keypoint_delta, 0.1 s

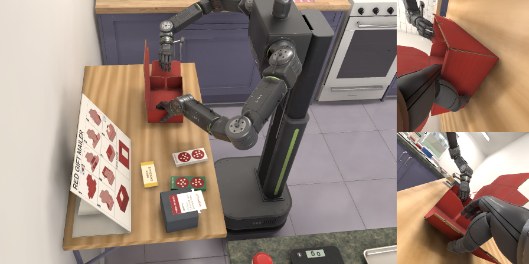R -82 1151 1511, 1 87 -50, 1 -50 -87, 58, tips 12 4 104, 18 74 105, 3 74 105, -11 75 102, -23 75 92. L -91 1180 1195, -50 86 -12, 14 -5 -99, 4, tips 11 -33 102, 18 -49 103, 4 -51 103, -11 -51 102, -23 -52 92. Base. Camera 1200, 4 72 69, 100 -5 0

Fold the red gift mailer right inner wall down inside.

R501506478501498495501502503t500501500i500500500r500500500l500500500 L500504500501501505502501496t506480490i500509497m500504499r500504499l500500500 B500500500
